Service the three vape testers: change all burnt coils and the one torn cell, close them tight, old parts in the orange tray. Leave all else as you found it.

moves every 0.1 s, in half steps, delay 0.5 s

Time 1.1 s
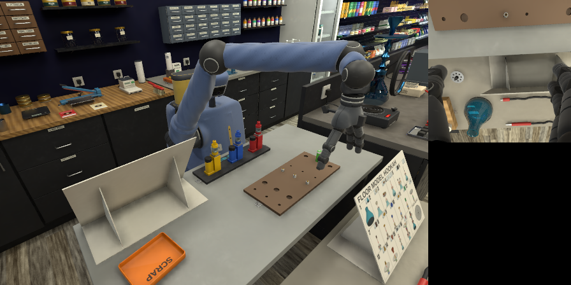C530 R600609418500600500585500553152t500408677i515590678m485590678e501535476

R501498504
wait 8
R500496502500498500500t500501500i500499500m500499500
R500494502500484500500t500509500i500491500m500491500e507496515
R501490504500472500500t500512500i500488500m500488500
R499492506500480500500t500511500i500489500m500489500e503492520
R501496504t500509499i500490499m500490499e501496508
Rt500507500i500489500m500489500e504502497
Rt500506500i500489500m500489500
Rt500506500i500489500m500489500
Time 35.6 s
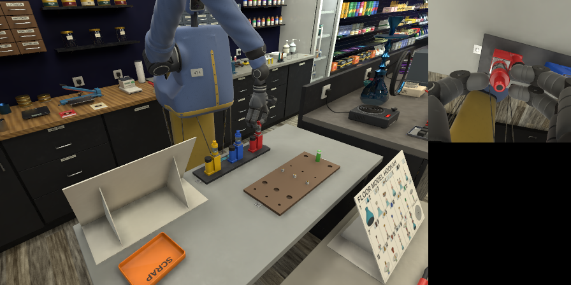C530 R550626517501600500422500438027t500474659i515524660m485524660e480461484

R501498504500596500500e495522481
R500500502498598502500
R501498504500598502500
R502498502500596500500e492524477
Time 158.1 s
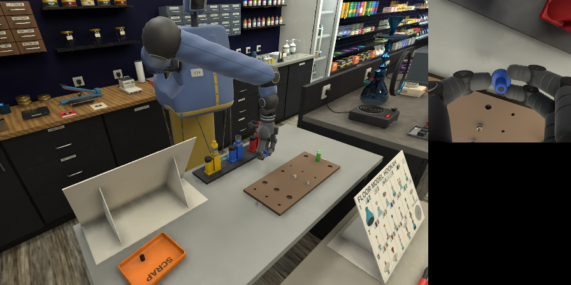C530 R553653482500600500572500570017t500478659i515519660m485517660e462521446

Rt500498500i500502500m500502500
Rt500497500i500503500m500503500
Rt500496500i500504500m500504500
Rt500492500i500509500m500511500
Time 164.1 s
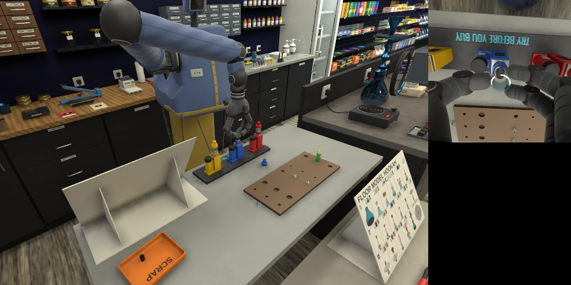C530 R523623494500600500578500563018t500478658i515518660m485518660e433501447

R519528409498500500500e490528490
R514534420e496530490
R512540439e500532490
R508560464e508544486
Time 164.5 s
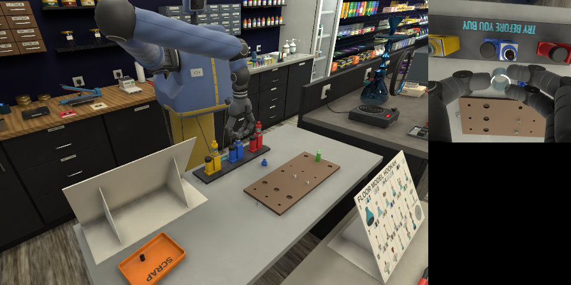C530 R526623482500600501578500563018t500478658i515518660m485518660e430501446

R506578487e511554484
R502588500e513560483
R500588502e514560485
R499572504e508550488
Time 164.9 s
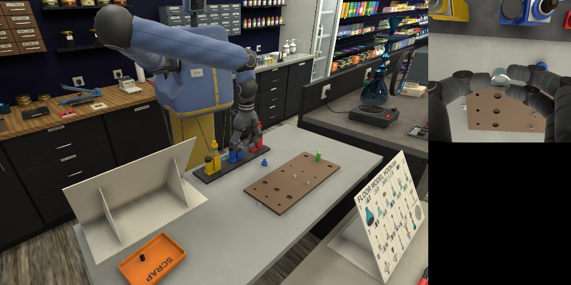C530 R529631465499600501578500563018t500478658i515518660m485518660e430507444

R499554506
R501532504
R501518504t500501500i500499500m500498499
R500506502m500499500
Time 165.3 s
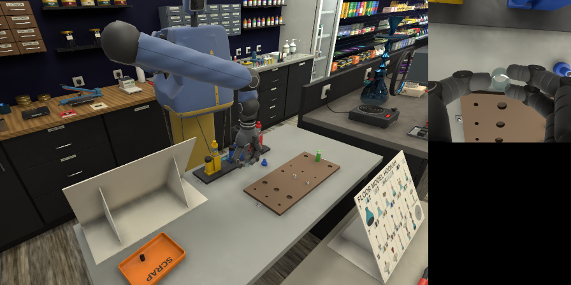C530 R529651462499600501578500562018t500478658i515518660m485518660e434519441

Rt500499500i500501500m500501500
Rt500498500i500502500m500502500
Rt500496500i500504500m500504500
Rt500495500i500505500m500505500
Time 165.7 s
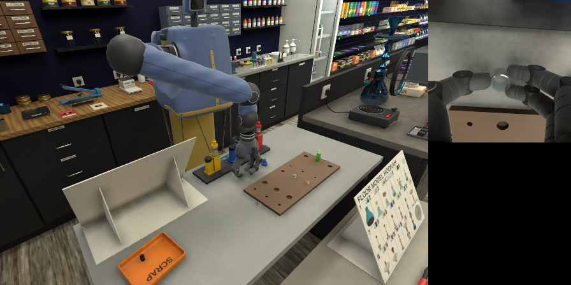C530 R529658463499600500578500563018t500478658i515518660m485518660e435525440

Rt500494500i500508500m500509500
Rt500496500i500507500
hold
hold
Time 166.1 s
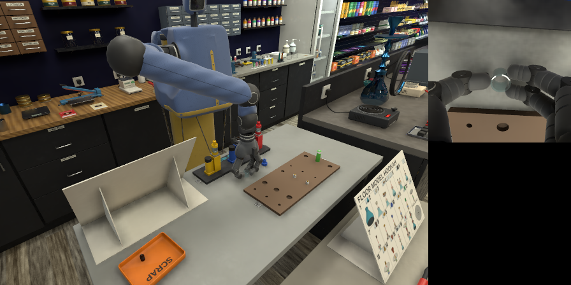C530 R529658463500600500578500563022t500476659i515520660m485520660e435525440

hold
hold
hold
hold
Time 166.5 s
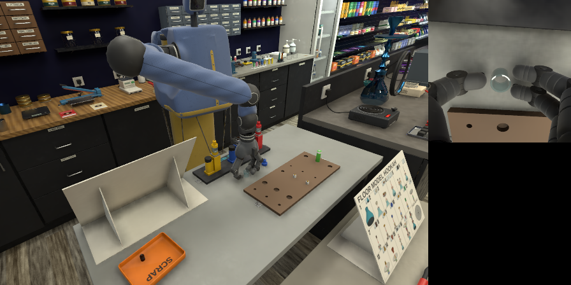C530 R529658463500600500578500563036t500470659i515528660m485529660e435525440

R501484504
R501468504t500507500i500496500m500495500
R501452504t500508500i500495500
R501440508i500495500m500494500e491462508
R501426518t500503500i500495500m500495500e490452510
R498416533i500496500e488450512
R493420550t500499499i500498499m500498499e488454512
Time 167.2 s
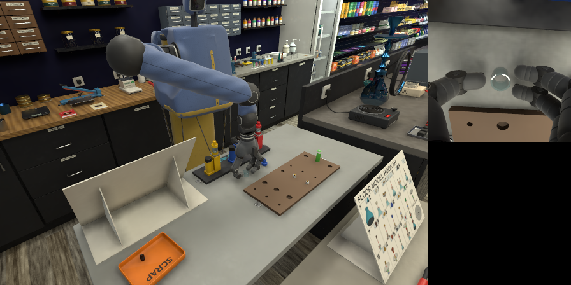C530 R529655463500600500578500562035t500471659i515528660m485528660e434523440

R491426565t500501500i500499500m500499500e492458512
R489436577t500502499i500497499m500496499e500462512
R489444585t500501500i500499500m500499500e504466511
R490454581e508472511
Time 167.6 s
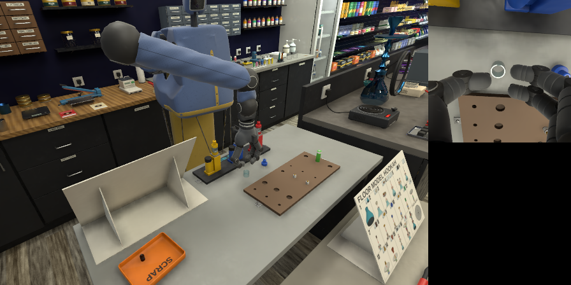C530 R529638468500600500578500563021t500478659i515521660m485521660e432513443

R492466570e507480507
R494486550m500501500e509494503
R497502531
R499506516
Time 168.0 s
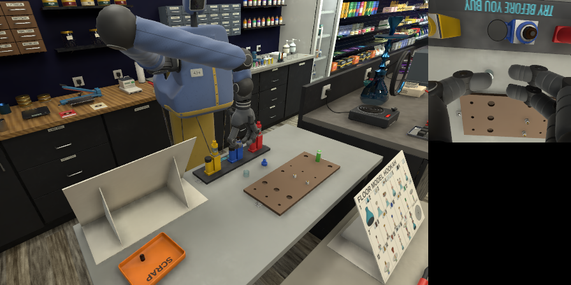C530 R526625484500600499578500563018t500479658i515520660m485519660e432504446

hold
hold
hold
R501516504
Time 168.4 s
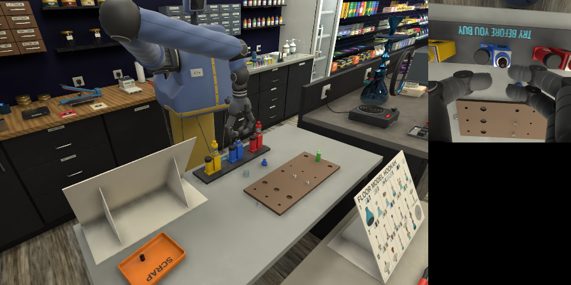C530 R525623493500600499578501563019t500478658i515520660m485520660e435501447

R503534504
R503534504500498498500
R503520504
R501508504
hold
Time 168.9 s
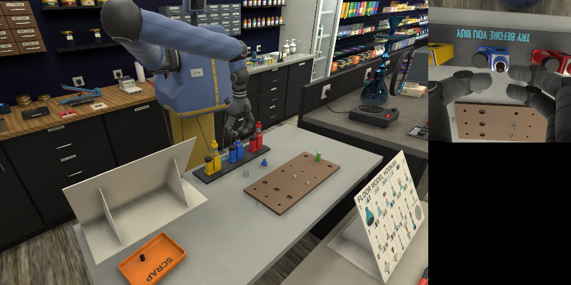C530 R525625493500600500578500563019t500478658i515520660m485520660e435502446

hold
R500496502t500504500i500496500m500496500
Rt500505500m500495500
Ri500496500
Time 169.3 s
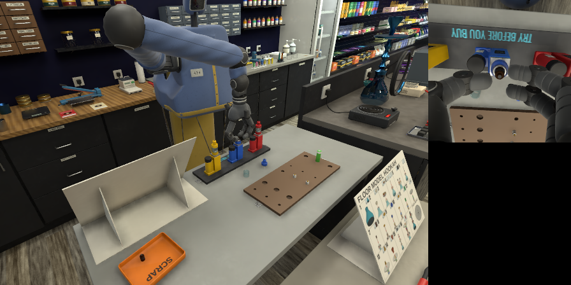C530 R525630493500600500578500563019t500478658i515520660m485520660e436506445

Rt500504500i500496500m500495500
Ri500496500m500495500
Rt500503500i500496500m500495500
Rt500499500i500500501m500495500
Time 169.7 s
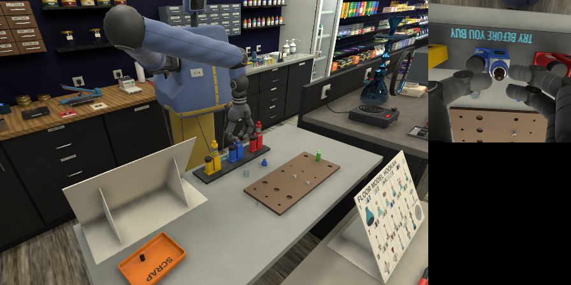C530 R525630493500600500577500563014t500481658i515517660m485518660e436506445

Ri500501500m500495500
Rt500500499i500499500m500500499
Rt500502499i500498499m500501499
Ri500497499m500501499
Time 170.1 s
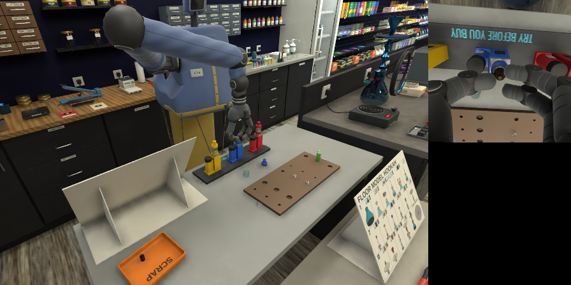C530 R525630493500600500577500563007t500484658i515514660m485513660e436506445

hold
hold
R501484504
R502472502
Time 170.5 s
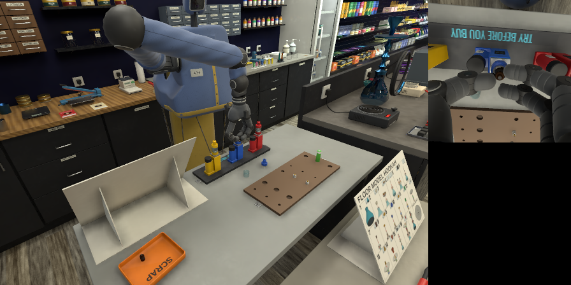C530 R525630493500600500577500563005t500484658i515514660m485510659e436506445

R500468490e483478507
R500474476
R499484449
R497494427
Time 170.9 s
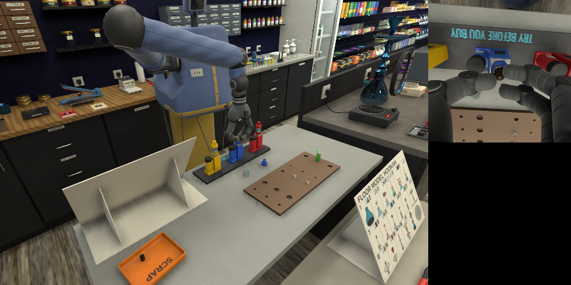C530 R525630493500600500577500563005t500484658i515513660m485510659e436506445

R496504409
R497508401500498500500e465512496
R497508399e471506499
R497506399498498500500
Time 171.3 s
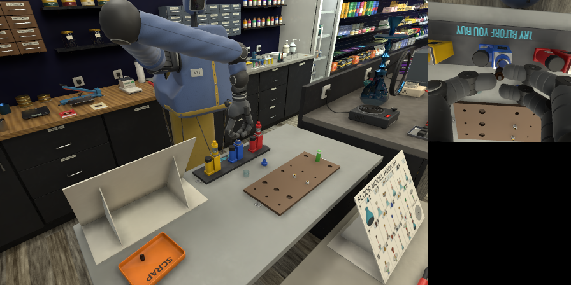C530 R525624487500600500577500563005t500484658i515513660m485510659e431502446

R497508399498496500500
R496508397
R496510395e489512496
R493510400496498501500
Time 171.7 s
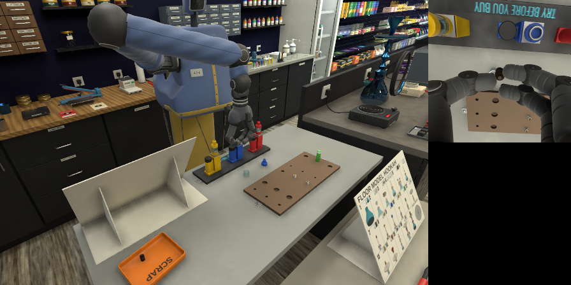C530 R524626469500600501577499564005t500484658i515513660m485510659e423504445

R487508401496496501500
R481508402
R471508404498498498500e483514497
R461510407498496498500e484508499
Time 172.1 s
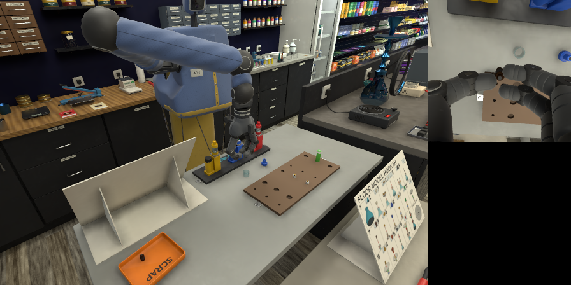C530 R523628446500600502576499565005t500484658i515513660m485510659e420507444

R452508413498496500500
R445508416
R438508422498498500500
R432508427498496500500
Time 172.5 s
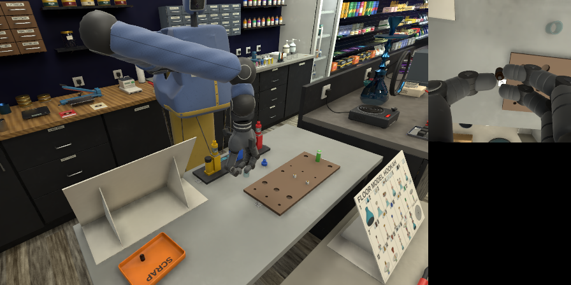C530 R519630423500600501574499567005t500484658i515513660m485510659e418509444

R425508432e464508502
R422508435498498500500e464508502
R420506435498498500500e464512502
R420508435498496500500e470514501
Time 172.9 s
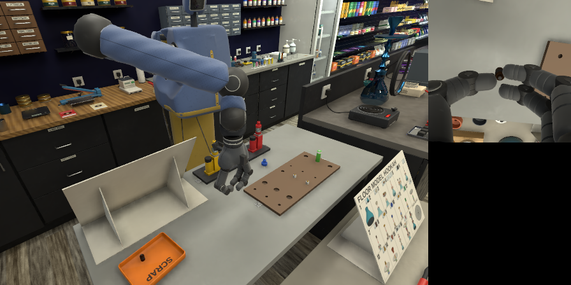C530 R506633402500600501572499569005t500485658i515513660m485510659e412511443

R420508435e474514501
R420506435498498500500e478516500
R422506437498498500500e484518499
R420508437498498500500e487522496
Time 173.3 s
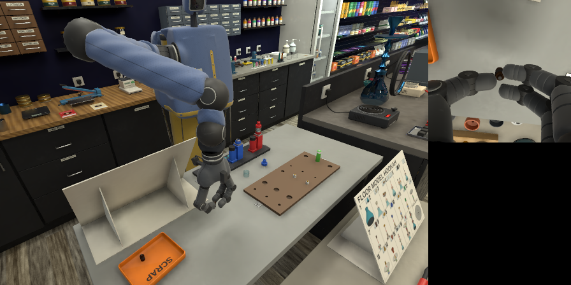C530 R490635386500600501571499570005t500485658i515513660m485510659e403513444

R420506437e484540493
R423508440498498502500e490544492
R432514447e499534494
R450514458e511526492
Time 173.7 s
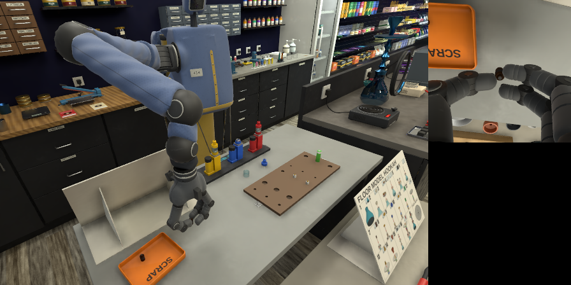C530 R472638372501600501569499572005t500485658i515513660m485510659e397515445

R469520475e509524494
R486520490e509522494
R496512501e511518494
Re508512497
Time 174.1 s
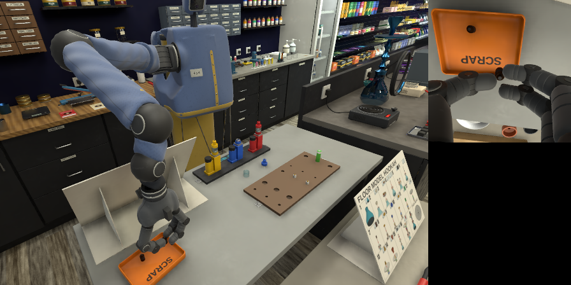C530 R455640358500600501568499573004t500485658i515513660m485510659e394521444

hold
hold
hold
hold
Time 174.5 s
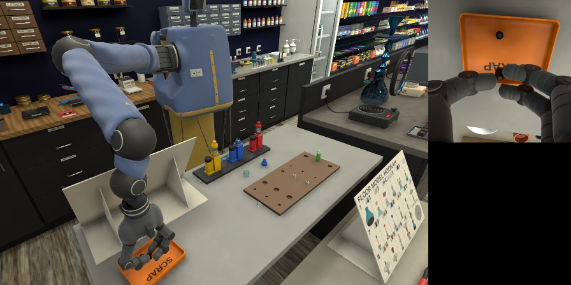C530 R451645354500600501568500573004t500485658i515513660m485510659e394524443

R502496502
hold
hold
hold
R499518504
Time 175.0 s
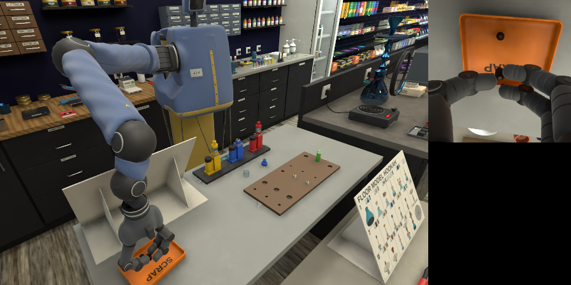C530 R451645354500600500568500573004t500485658i515513660m485510659e394524443

R497540505498498498500
R496548503e495552493
R498540502e503550491
R501530504e511536492
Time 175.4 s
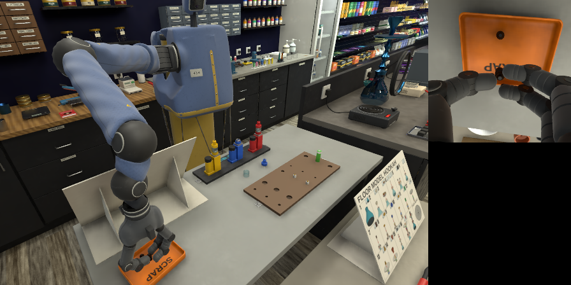C530 R451645354500600500568500573004t500485658i515513660m485510659e395524443

R503514504
Ri500499500
Rt500499500i500501500m500501500
Rt500497500i500502500m500503500
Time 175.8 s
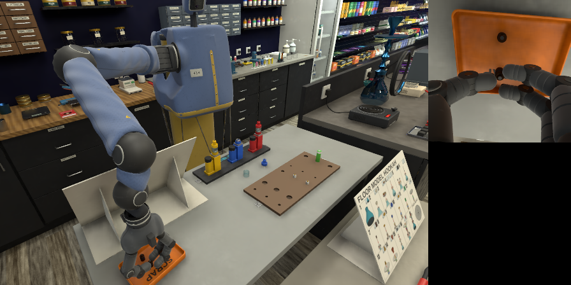C530 R450655354500600500568500574004t500485658i515513660m485510659e393532442

Rt500496500i500504500m500504500
Rt500495500i500505500m500505500
Ri500506500m500508501
Ri500504500
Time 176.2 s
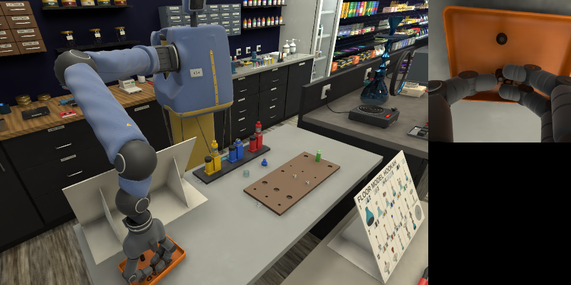C530 R451657354500600500568500574005t500484658i515514660m485510659e393533442

hold
hold
Rm500501500
hold
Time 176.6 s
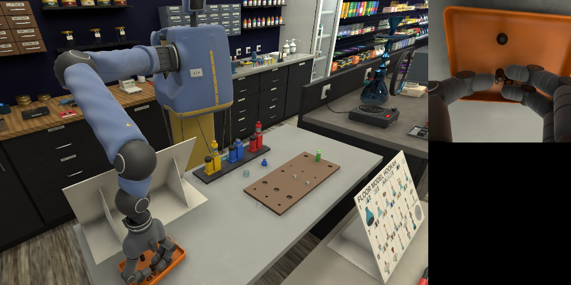C530 R450657354501600500568500574016t500479658i515519660m485517660e393533442

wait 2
R500482502
R501470504
R508462509
R515464516
R534472531
R553480546500502500500
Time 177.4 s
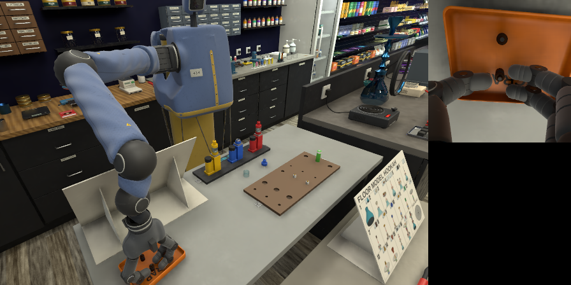C530 R450656354500600500568500574019t500478658i515521660m485520660e393533442

R572488561
R581492569502502500500e522496496
R586494572502502500500
R584494573
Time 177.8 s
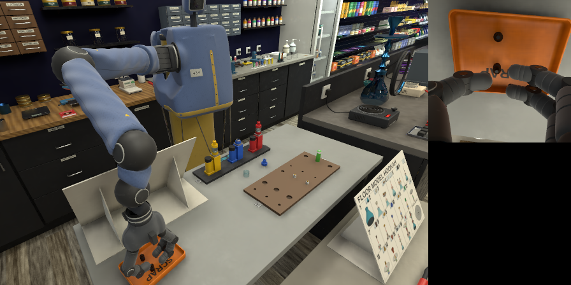C530 R454649357501600499568500574019t500478658i515521660m485520660e391529443

R581496571500502500500
R584496573502504500500e539502491
R586496572
R586494572502502500500
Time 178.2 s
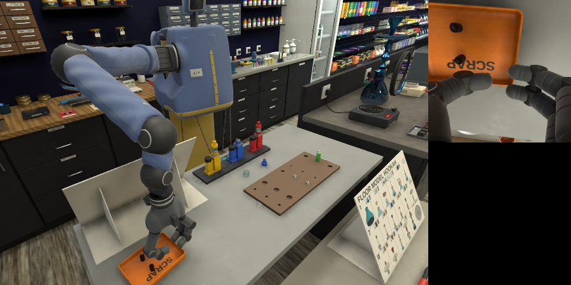C530 R468648369501600499569500572019t500478658i515521660m485520660e394527443

R583496571500504500500
R585494570e552502493
R587494568500502500500e560500494
R587494570502502500500e562506493
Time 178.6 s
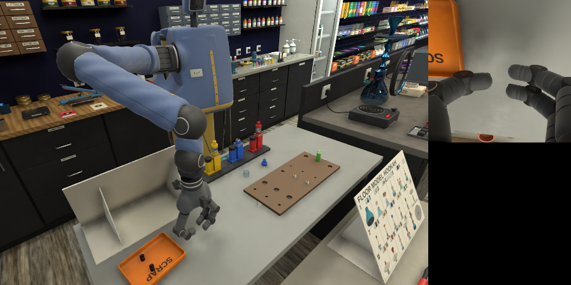C530 R486648384500600499571500571019t500478658i515521660m485520660e400526442

R587496566502504500500e560510494
R587496566e564510495
R589496566500504500500e569502498
R589496566e578480505
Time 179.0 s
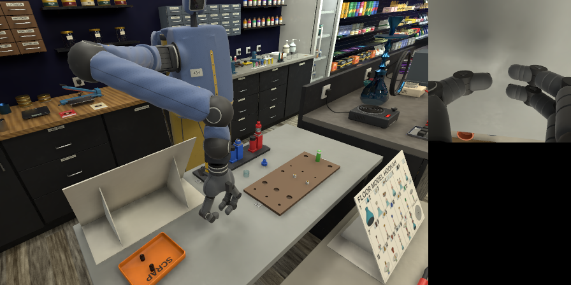C530 R507647401500600499572501569019t500478658i515521660m485520660e411526440

R591494565500502498500e583476508
R591494565500502500500e583492508
R590494561500504500500e583506508
R590496561e579514509
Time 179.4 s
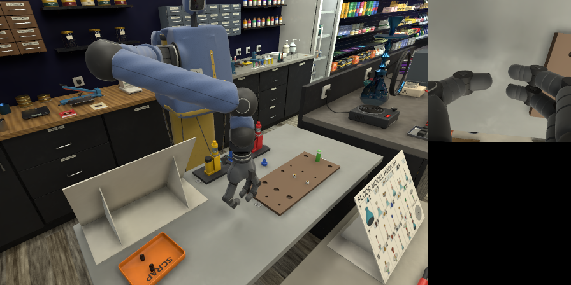C530 R525647414500600500574500567019t500478658i515521660m485520660e425527439

R590496563502502498500e581512512
R590496563500502498500
R590496563500502500500
R588498564500502500500
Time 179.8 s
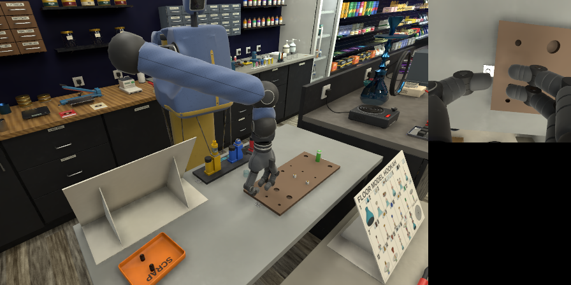C530 R543647426500600499575501566019t500478658i515521660m485520660e444523441

R581500557e575512521
R569504549500502498500e567512521
R547512534
R526520522
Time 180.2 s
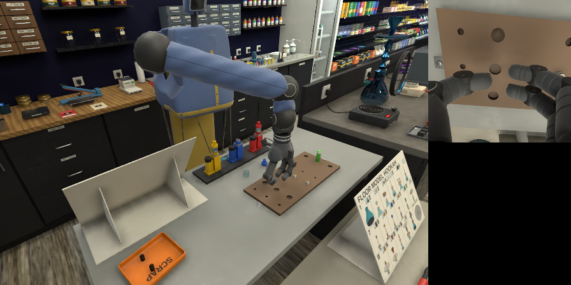C530 R564646441500600500577500564019t500478658i515521660m485520660e462525445

R510514510
hold
hold
hold
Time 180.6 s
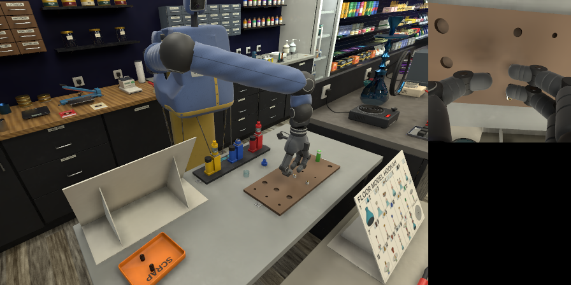C530 R579648451500600500578500563019t500478658i515521660m485520660e475527449

R504516499500500502500
R508534497
R506534497
R502520500
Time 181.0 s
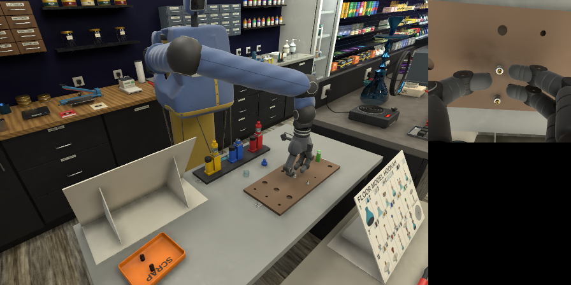C530 R580650452501600500578500563019t500478658i515521660m485520660e477528449

R498508502
hold
hold
Rt500504500i500496500m500496500
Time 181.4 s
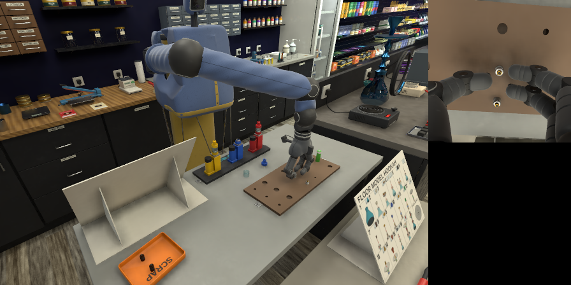C530 R581655451500600500578500563019t500478658i515521660m485520660e479532449

Rt500505500i500495500
Rm500495500
Rt500503500i500495500m500496500
Rt500503500i500495500m500496500
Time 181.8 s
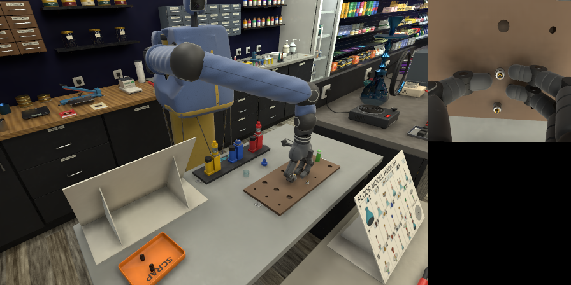C530 R581657451500600500578500563019t500478658i515520660m485520660e479533449

Rm500496500
Rt500499500i500501500m500496500
Ri500501500m500496500
Rm500496500
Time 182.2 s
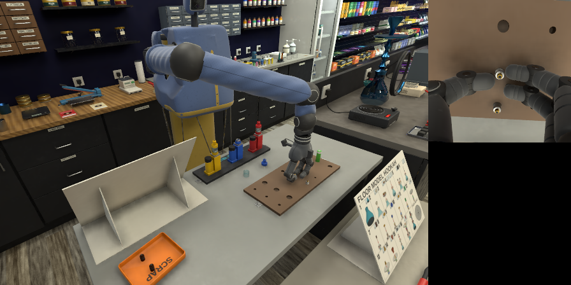C530 R581657451500600500578500563010t500483658i515515660m485515659e479533449

Rm500499500
Rt500502500i500499500
hold
Ri500498500
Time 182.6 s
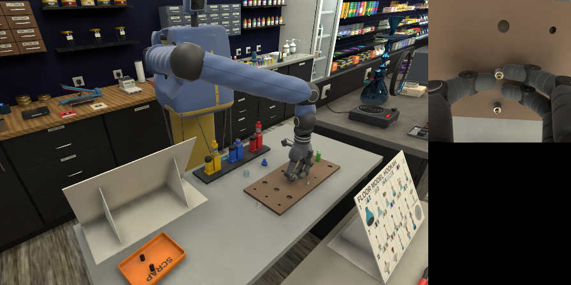C530 R581657451500600500578500563006t500484658i515514660m485511659e479533449

hold
Rt500501500
hold
Rt500502499
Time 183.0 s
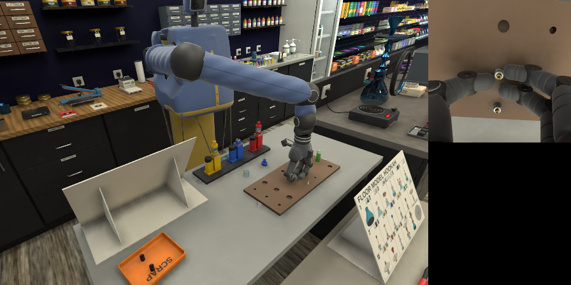C530 R581657451500600500578500563005t500484658i515514660m485509659e479533449

R501496504
R503486504
R500472502
R495462505
R488458512e490474500
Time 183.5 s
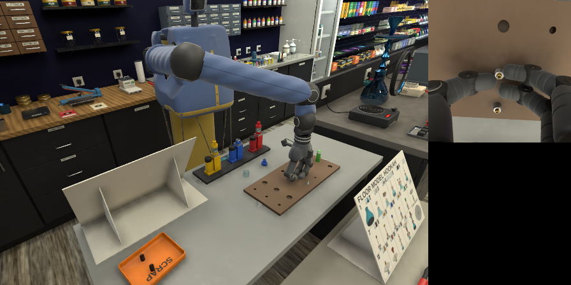C530 R581657451500600500578500563004t500485658i515514660m485509659e479533449

R470458528e473468495
R452458539e462454494
R436460550e450442494
R427460557e446450493
